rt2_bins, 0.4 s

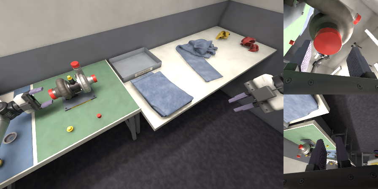R 441 -315 281, 11 45 -89, -93 -27 -25, 21. L 595 509 119, 53 -85 0, 29 19 94, 72. Base. Head 0 52. Camera 235 0 596, 62 0 -79, 0 -100 0

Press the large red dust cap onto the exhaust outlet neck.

0 128 128 128 128 128 128 198 116 148 154 128 128 128 59 128 128 128 128 128
